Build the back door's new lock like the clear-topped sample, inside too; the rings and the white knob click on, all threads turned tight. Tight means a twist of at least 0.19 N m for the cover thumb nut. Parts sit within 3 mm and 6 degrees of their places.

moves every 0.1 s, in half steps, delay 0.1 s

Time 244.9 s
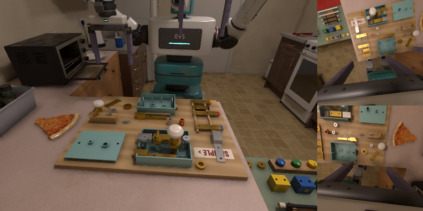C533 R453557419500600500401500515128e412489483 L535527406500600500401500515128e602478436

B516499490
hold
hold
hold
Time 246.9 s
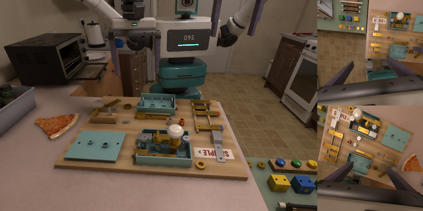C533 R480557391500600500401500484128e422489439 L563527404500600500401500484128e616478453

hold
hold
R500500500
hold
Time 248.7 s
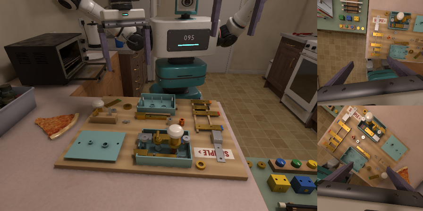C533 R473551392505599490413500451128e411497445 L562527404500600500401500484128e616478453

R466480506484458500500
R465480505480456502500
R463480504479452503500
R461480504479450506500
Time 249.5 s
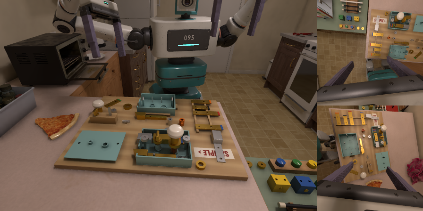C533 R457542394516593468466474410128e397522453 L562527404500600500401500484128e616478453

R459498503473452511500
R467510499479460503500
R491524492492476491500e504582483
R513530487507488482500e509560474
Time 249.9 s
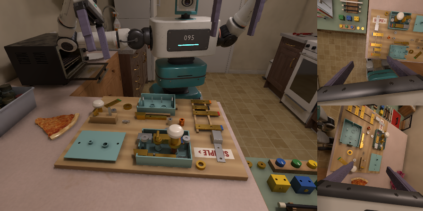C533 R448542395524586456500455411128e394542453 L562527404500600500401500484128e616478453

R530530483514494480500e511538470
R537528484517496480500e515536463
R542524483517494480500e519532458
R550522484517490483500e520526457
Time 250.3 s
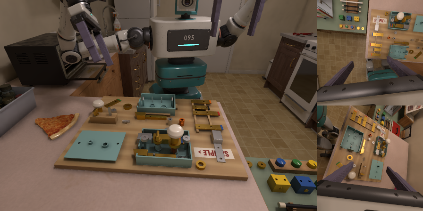C533 R453549392539585464500461408128e397553446 L562527404500600500401500484128e616478453

R557520485516488487500e523522449
R561516486515488489500e529516443
R564512488515486491500e530510444
R566508489512486495500e532502446
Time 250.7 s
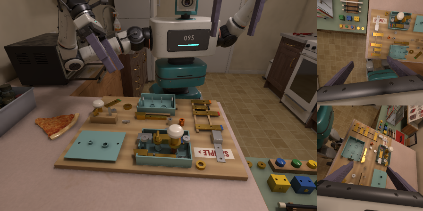C533 R464552389550584477503471404128e402558435 L562527404500600500401500484128e616478453

R566506492511486499500e532494446
R566506495512484502500e534486445
R564504498509484505500e535480448
R562502500509486508500e535474451
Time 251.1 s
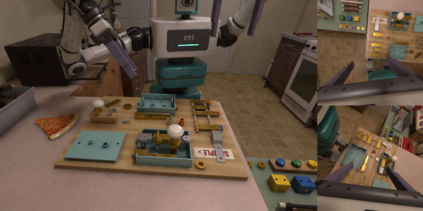C533 R480554387553584493515483403128e409556423 L562527404500600500401500484128e616478453

R558504501507488511500e534468455
R554504503505488512500e532462461
R547502505503490515500e532460464
R540502505502492517500e531454469
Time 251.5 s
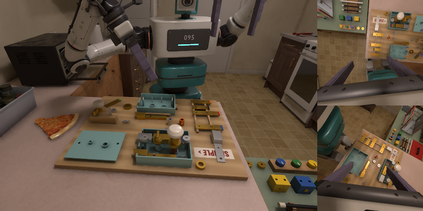C533 R493555387546589504526490404128e417549412 L562527404500600500401500484128e616477453

R536504504502494517500e531454471
R532504503500496518500e533456475
R526504500499496520500e529454480
R521504499498498519500e527448486
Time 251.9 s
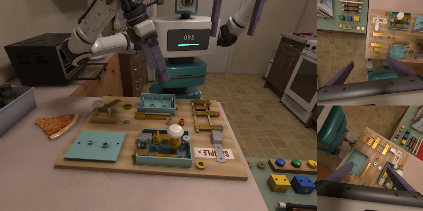C533 R501556388533594507532496405128e425540406 L562527404500600500401500484128e616477453

R516502500498500519500e525456489
R510502498496500517500e525456492
R508502496496502517500e522456495
R505502497497502516500e521460497
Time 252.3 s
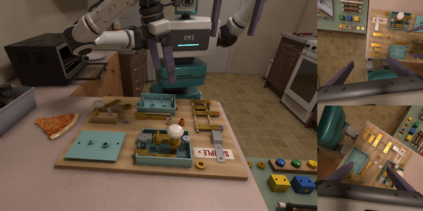C533 R504557387518598506534499406128e431529403 L562527404500600500401500484128e616478453

R503502497496502515500e516466500
R499500494495504512500
R499498494495504512500e512474502
R498500496497502510500
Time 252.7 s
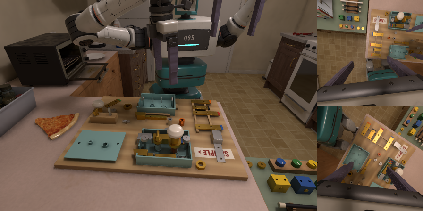C533 R505557386507600503531500405128e435522403 L562527404500600500401500484128e616478453

R500500497496502507500e507478504
R498500496498502506500
hold
R498500499499500502500
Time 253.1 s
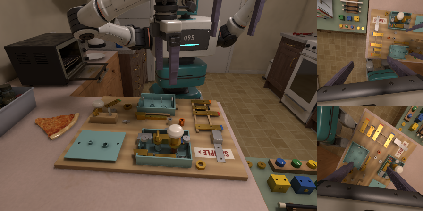C533 R505557386501600500530500405128e437517403 L562527404500600500401500484128e616478453

hold
hold
hold
B500500494
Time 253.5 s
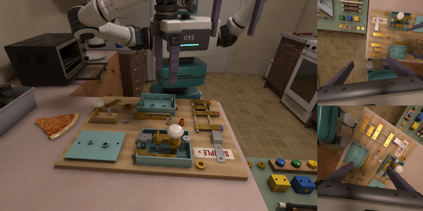C533 R504557386500600500530500405128e437517403 L562527404500600500401500484128e616478453

B500500481
B500500464
R497500500 B500500450
L496500499 B500500439
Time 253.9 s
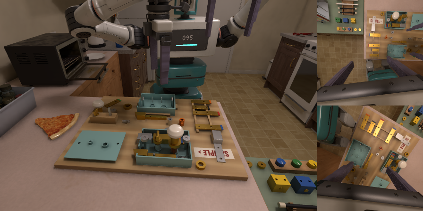C533 R497557388500600500523500403128e432517408 L556527402500600500400500491128e614478448

B500500434
R499500502500502500500 B500500433
B500500438
B500500446
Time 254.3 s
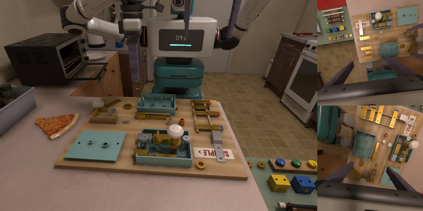C533 R479557395500600500505500400128e418517428 L539527398500600500400500509128e604478432

B500500459
R501500498 L503500500 B500500475
hold
R504500498
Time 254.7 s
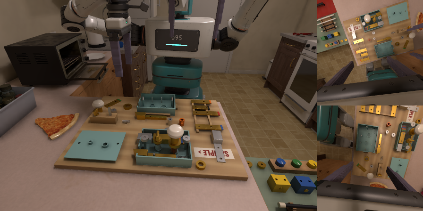C533 R467557402500600500491500400128e411517443 L527527398500600500402500522128e596478423

L503500500
R500500500500498500500
hold
hold
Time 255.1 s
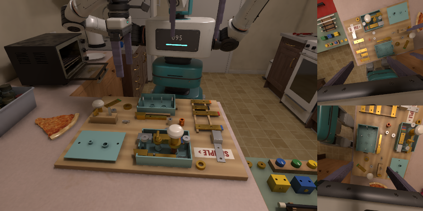C533 R467557402500600500492500400128e411517443 L528527398500600500402500521128e596478423

hold
R500516484500500500460e501500498 L505508491500510500460
R499534470500500500460e503494500 L511520480500522500460
R501552462500498500460e503494500 L516542464500534500460
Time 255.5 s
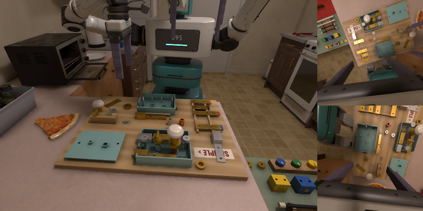C533 R467559400500600500492500400128e411517443 L528528396500600500404500527128e597478422

R500566459e506502492 L522562454500546500500
R499572457 L526574449500552500460
R497574459500500500460 L528578448500554500465
R498574462500498500460 L526580449500554500500e526546462
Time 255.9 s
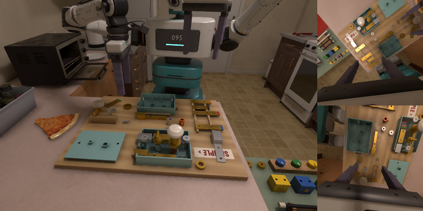C533 R467572392500600500493500400090e412518441 L533540388500600500416500554088e602486414

R499576463498498499460 L526580449500554500500e524546468
R500576466497498500466 L525582451497554500500e521548468
R499574470 L523582449497552500500e519550471
R501562480 L525582451500552500500e516548474
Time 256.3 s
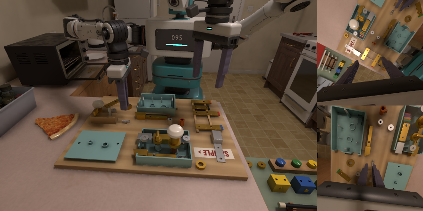C533 R467588384500600500494500400016e414526437 L538558377500600500444500583088e607497406

R500548490 L525582451500550500500e515548476
R499524494e500520497 L524582452497550500500e513546477
L524582455497548500500
R500500500 L523584457500546500500
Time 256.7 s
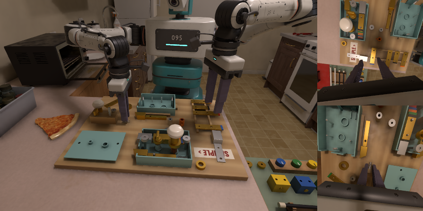C533 R467599381500600500495500400016e414532435 L544578365500600500484500599053e610507401

L520584460500542500500
L514570470500530500500
L508548484497518500500e501518493
L502524494
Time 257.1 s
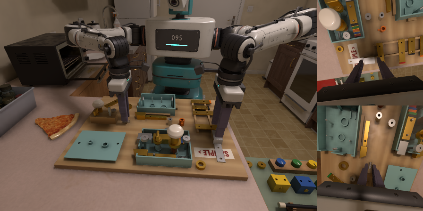C533 R467599381500600500495500400016e414532435 L548595357500600501511499599053e611518397

hold
L500500500
hold
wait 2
R500508500501506498500
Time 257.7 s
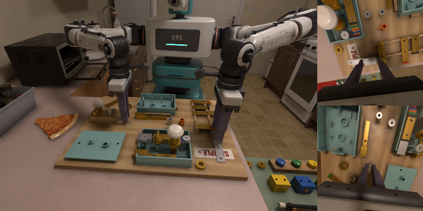C533 R467599381500600500495500400016e414532435 L548596357500600500513500599053e611518397

R501514498501510498500
R500518500500508500500
R500516500
R500512500
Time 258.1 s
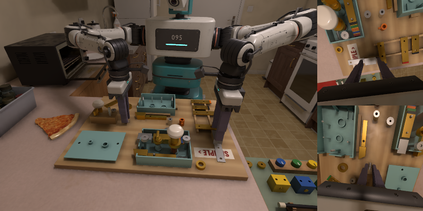C533 R467601381500600500490500401016e414533434 L548596357500600500513500599053e611518397

R500506500
hold
R500500500500500500492
hold
hold
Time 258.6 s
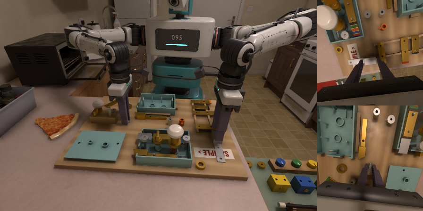C533 R467603381500600500489500401016e414534434 L548596357500600500513500599053e611518397

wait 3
R500502500500500500497
R500502500500500500497
R500502500500500500497
R500502500500500500497
R500502500500500500497
R501498498500500500497
R506484502500500500497
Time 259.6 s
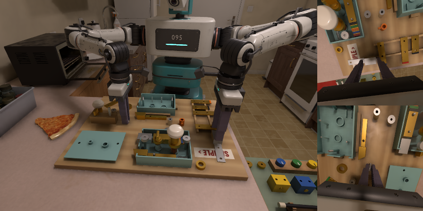C533 R467603381500600500489500401011e414534434 L548596357500600500513500599053e611518397

R513466506500500500497
R534456515500498500497
R556456523500498500497
R571462530500498500497
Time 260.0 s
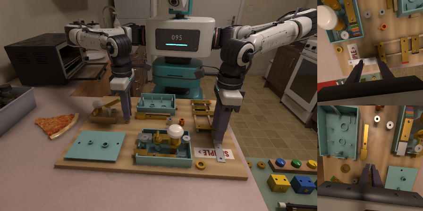C533 R470597382500600500490500401011e415531434 L548596357500600500513500599053e611518397

R575474531500498500497e537476476
R577482532500498500497
R579490534500500500497
R579496534501500498497
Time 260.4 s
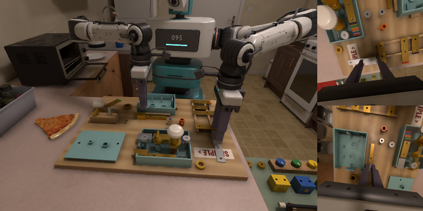C533 R486590389500600500491500400011e423527429 L548597357500600500513500599053e611518397

R577504532501498498497
R574518533500498500497
R568528530500498500497
R546532520500498500497e531508484
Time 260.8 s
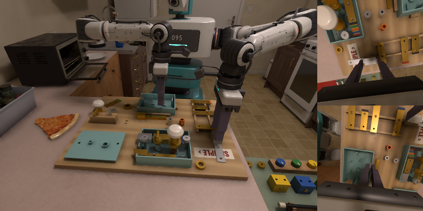C533 R503591396500600500492500400011e433526423 L548596357500600500513500599053e611518397

R522530508501500498497e514506493
R506518502501500498497e501504498
R502506501500500500497e497502500
R500500500500500500497
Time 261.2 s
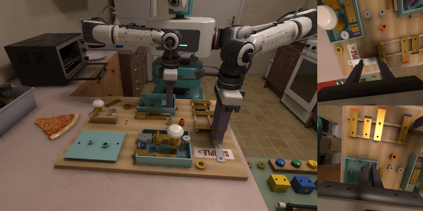C533 R510597399500600500492500400011e438527420 L548596357500600500513500599053e611518397

R500500500500500500497
R500500500500500500497
R497504500498500499497
R494508501498500499497
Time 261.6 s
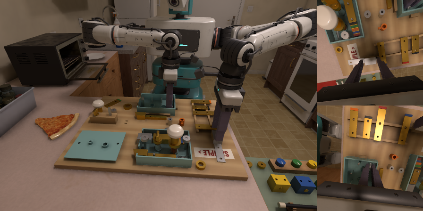C533 R510597399500600500492500400011e438528420 L548596357500600500513500599053e611518397

R494512501500500500497
R498512499500500500497
R500512497500500500497
R500512500501500498497
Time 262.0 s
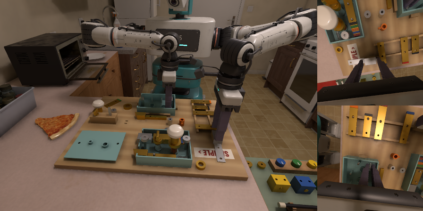C533 R509600399500600500492500400011e437529421 L548596357500600500513500599053e611518397

R504508501501500498497
R506502499500500500497
R508502499
R506502499500500500497
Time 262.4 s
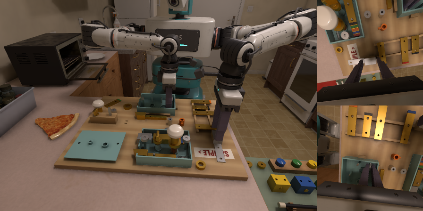C533 R509601399501600500492500400011e437530420 L548596357500600500513500599053e611518397

R503502500
R500502500500500500497
R500502500500500500505
L503506500
L506514499
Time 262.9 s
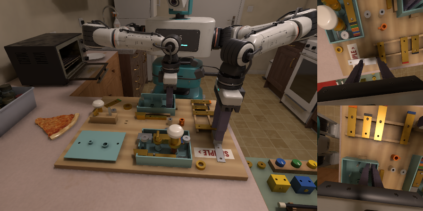C533 R510601399500600500492500400011e438530420 L548596357500600500513500599053e611518397

L506516499
L501516498
L500512500
L500510500
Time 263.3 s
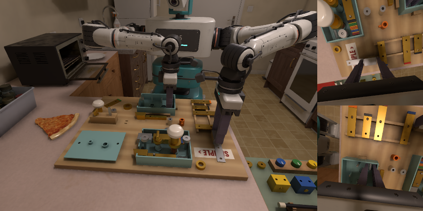C533 R510601399500600500492500400016e438530420 L549600357500600500513500599053e612520396

hold
hold
L500500500500500500486
hold
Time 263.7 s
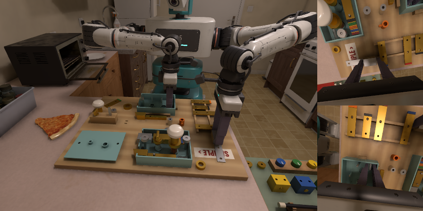C533 R510601399500600500492500400016e438530420 L549601357500600500513500599053e612520396

hold
hold
hold
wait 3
R500488500 L500500500500500500490
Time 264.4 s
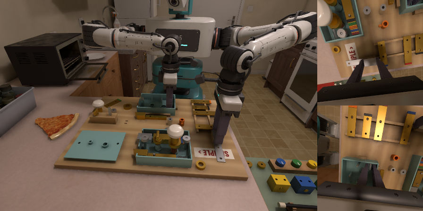C533 R510601399500600500492500400016e438530420 L549601357500600500513500599046e612520396

R500470500 L497498500
R496444499 L495482503502496501500
R484430497 L488466511502492501500
R454442490 L465456530500476500500
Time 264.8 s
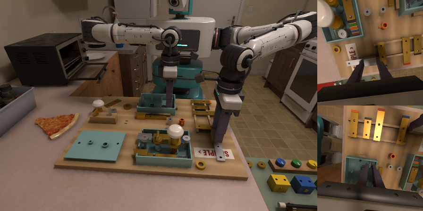C533 R509592399500600500492500400016e438527421 L548599357499600500510500599046e612520396

R422468482500500500513 L441454553498462499500e467460502
R404484478 L427460564498452499500e456454503
R403488477 L423468569500448500500e450462501
R405492477 L423474571502448501500e448466501
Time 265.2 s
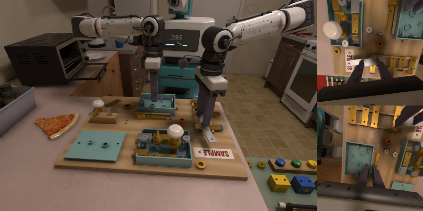C533 R492585395501600500492500400026e427524427 L535590369500600499481501598046e606513397

R405494477 L423476571502446501500e442464504
R404496478 L422480570502446501500e435464506
R404496478 L420482572502446501500e431466511
R404498478 L420486572500446500500e429468514
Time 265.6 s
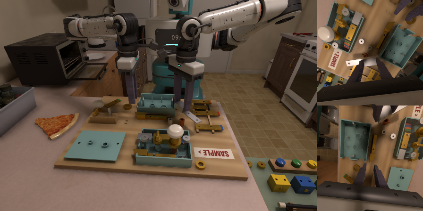C533 R472584390501600500493500400029e415526436 L518585384500600500444500583046e593505398

R404500478 L420488572500444500500e425470519
R404504478 L420490572502444501500e424472523
R408510479 L420494572500446503500e422474529
R430516484 L422498573500446500500e418478534
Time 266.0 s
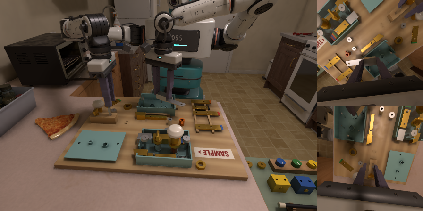C533 R451585385501600500493500400029e407528444 L501583400500600500415500553046e576498402

R455516489 L423504571500446500500e417484535
R479510493 L428514565499450502500e424492536
R494504498 L439524556500458503500e432498532
L461528535502472501500e454504522
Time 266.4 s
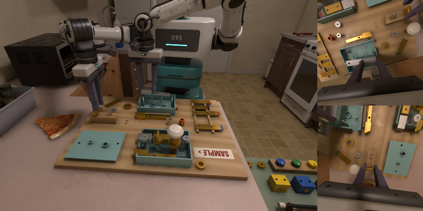C533 R442587383500600500493500400029e404530447 L485586415500600500402500517046e558495410

L482526516502486501500
L495516503500494500500
hold
L500498500
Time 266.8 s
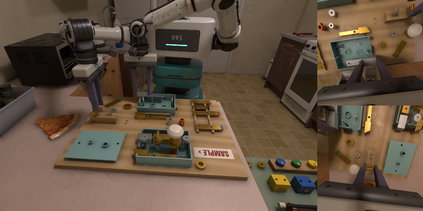C533 R442587383500600500492500400029e404530447 L481590419500600500400500507046e551496412

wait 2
L500502500
L501506498
L501510498
L500510500
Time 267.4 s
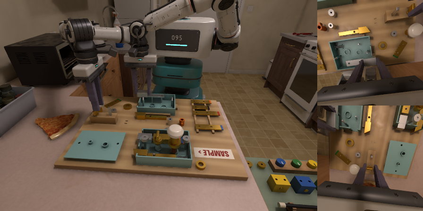C533 R442587383500600500492500400029e404530447 L481592419500600500400500507046e550496412

L500508500
L500508500
L500514500
L502518501
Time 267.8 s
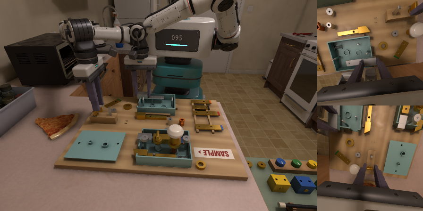C533 R442587383500600500492500400029e404530447 L481594419500600500400500507046e550497412

L502518501
L500516500e496514492
L498514499e497518487
L500512500e499518486
